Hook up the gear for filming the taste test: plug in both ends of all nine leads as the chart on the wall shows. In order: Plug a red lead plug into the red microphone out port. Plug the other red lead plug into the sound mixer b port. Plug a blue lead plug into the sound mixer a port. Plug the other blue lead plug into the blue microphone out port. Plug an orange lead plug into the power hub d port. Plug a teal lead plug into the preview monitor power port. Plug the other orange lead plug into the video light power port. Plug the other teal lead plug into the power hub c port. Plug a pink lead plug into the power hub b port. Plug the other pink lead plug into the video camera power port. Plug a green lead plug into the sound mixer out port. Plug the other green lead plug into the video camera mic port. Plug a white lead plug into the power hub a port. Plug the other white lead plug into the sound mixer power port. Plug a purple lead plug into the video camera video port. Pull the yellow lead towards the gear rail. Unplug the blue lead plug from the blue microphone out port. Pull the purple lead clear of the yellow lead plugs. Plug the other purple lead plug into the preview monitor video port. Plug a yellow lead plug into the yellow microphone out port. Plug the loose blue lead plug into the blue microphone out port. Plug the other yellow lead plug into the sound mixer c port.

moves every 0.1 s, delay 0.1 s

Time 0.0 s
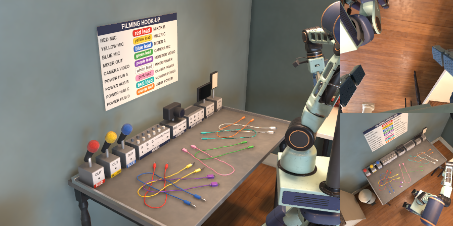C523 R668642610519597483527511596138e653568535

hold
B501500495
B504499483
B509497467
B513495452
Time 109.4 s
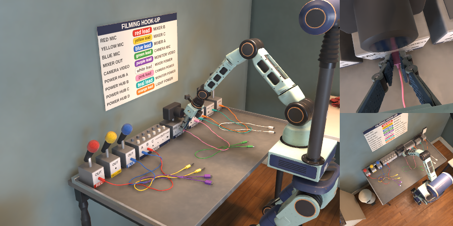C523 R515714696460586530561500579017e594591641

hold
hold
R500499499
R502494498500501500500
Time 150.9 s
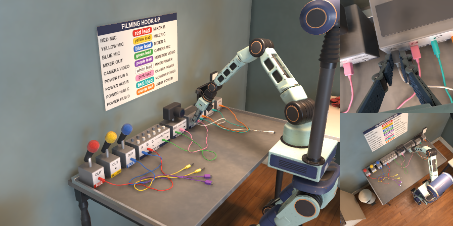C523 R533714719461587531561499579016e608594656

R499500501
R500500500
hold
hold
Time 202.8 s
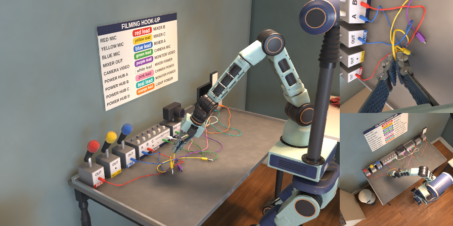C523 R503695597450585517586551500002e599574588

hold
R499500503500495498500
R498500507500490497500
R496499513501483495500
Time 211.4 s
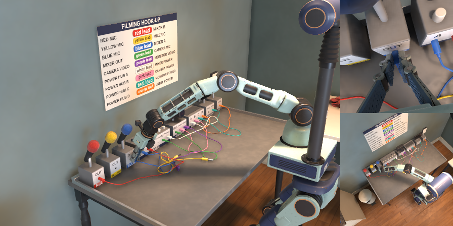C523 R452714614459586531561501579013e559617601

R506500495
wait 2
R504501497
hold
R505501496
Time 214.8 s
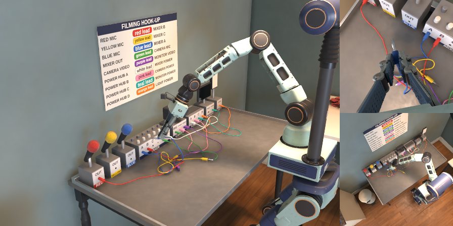C523 R490680608451586488474499596012e601583635

R522490503499478500500
R522491502499477500500
R523492502499477500500
R522494503499477500500
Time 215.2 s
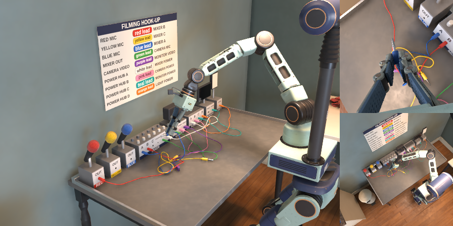C523 R500676609458586473444499583012e609588650

R523496501499478500500
R523498500499478500500
R524500500499477499500
R524501500500477499500e503524523
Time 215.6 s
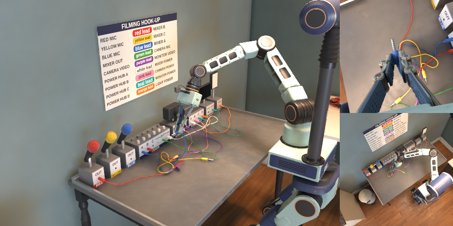C523 R510675610469586460419499559012e613597661

R523504499500478500500
R523506498500478500500
R523508498500479499500
R523509498500479499500
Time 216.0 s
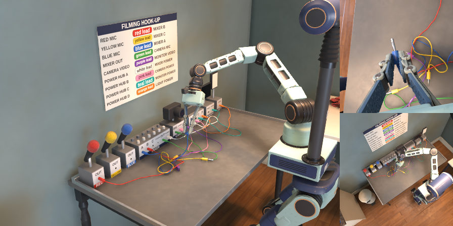C523 R520677609484587453405499530012e614605668

R522512497500479500500
R522514497500479500500
R521515497500480500500
R521517496500480499500
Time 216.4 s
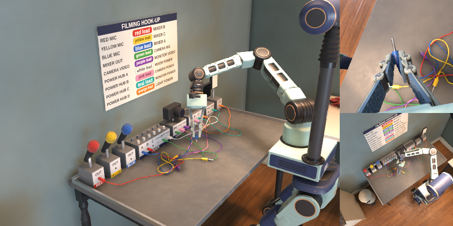C523 R530683608499587450400499499012e612612671

R520519496500481499500
R519521496500481500500
R519523496500482500500
R518525496500482500500e489518503
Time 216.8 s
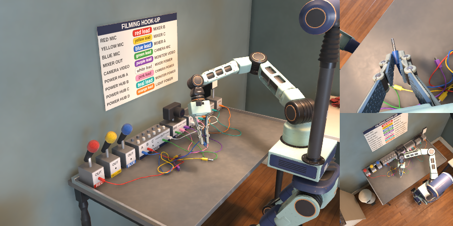C523 R538692606514587452404499471012e608619673

R516526495500483500500e489518502
R516527496501484500500e489516501
R515528496501484500500
R513526496500486500500
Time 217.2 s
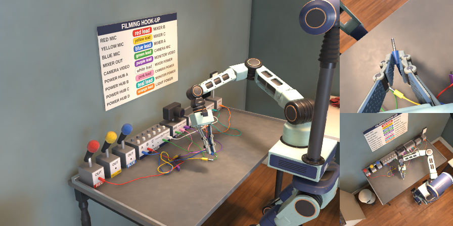C523 R545704604525587457414499448012e603626674

R510520497500490500500
R506512498500494501500
R503506499
R501502500500499500500
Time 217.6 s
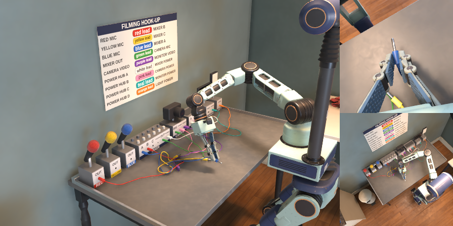C523 R548710603529587460420499439012e601630673

hold
hold
R500507500
R500514499501500500500
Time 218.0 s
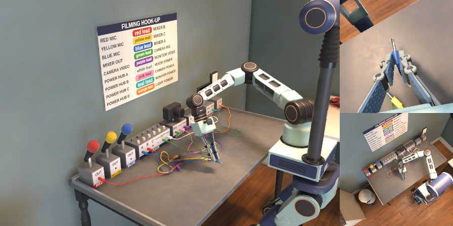C523 R548711603530587460421499439012e600630673

R501519498
R502519498
R501516499
R501511500
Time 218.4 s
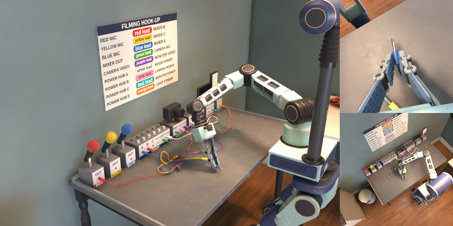C523 R548719603530587461421500439012e599633673

R500508500501500500500
R500507500e499506501
R500507500
R500506500
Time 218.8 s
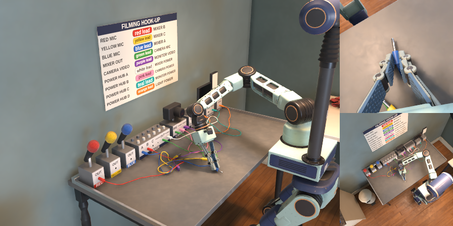C523 R548723603530587461421500439012e598636674

hold
R500501500
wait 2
R500501500500500500515
hold
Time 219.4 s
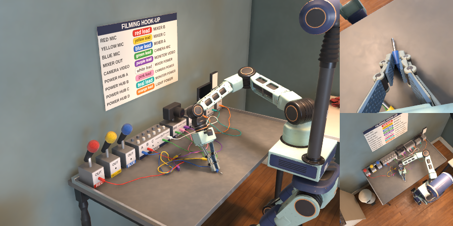C523 R548723602530587461421500439012e598636674

R500500500
hold
hold
hold
R500497500
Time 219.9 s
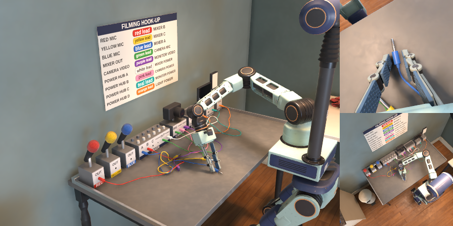C523 R548723603530587461421500439027e598636674

R499489500
R494475501501501501500
R485462503502501502500
R472460506505501503500
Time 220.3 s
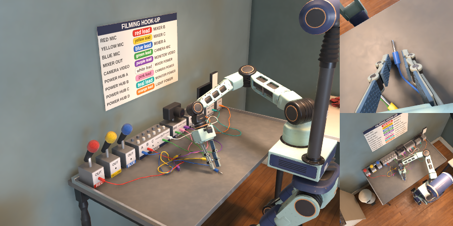C523 R546716603528588462420500440028e598630672

R457469508507502505500e484481483
R448481510509503506500e477489480
R444492512510503507500
R444499511510503507500
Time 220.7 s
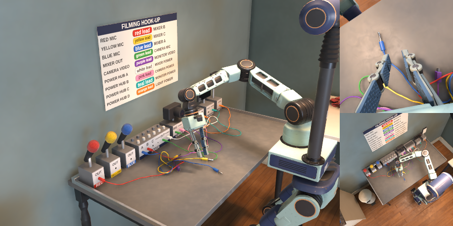C523 R528704607521594471418500442028e589624664

R446501511509503507500
R457504509508503506500
R473508506505502505500
R487508503503501503500
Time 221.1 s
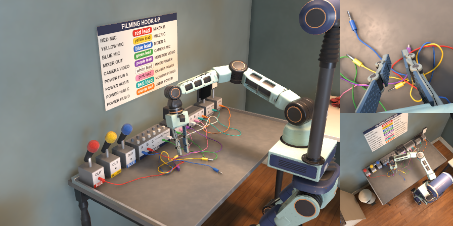C523 R507704611512598482416500446028e579624655

R495505502
hold
hold
hold
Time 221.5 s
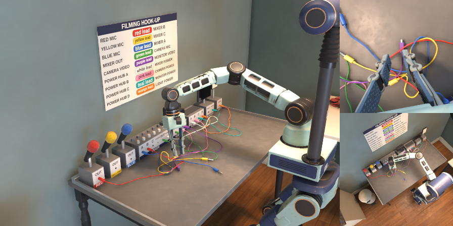C523 R505706612510598483416500446028e579624654

R498502501501502501488
R496505503502505502500e500502501
R494511504504509502500e500501500
R492516505505511503500e499500499
